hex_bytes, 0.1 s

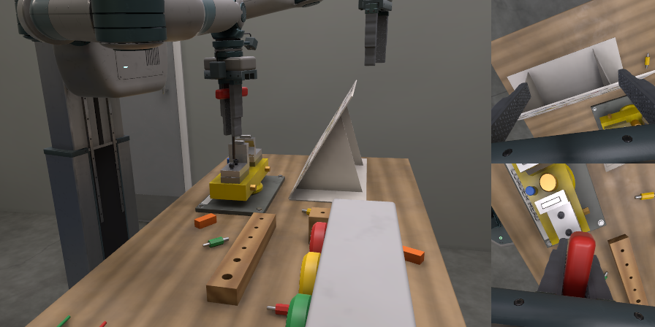R -38 190 955, 0 100 0, 69 0 -73, 17. L 329 48 1088, 0 100 0, -46 0 -89, 128. Base. Camera 387, -1 27 96, 100 4 0

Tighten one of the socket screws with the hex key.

8007F880A8027FD7E4FFF800800800800800800000800800800
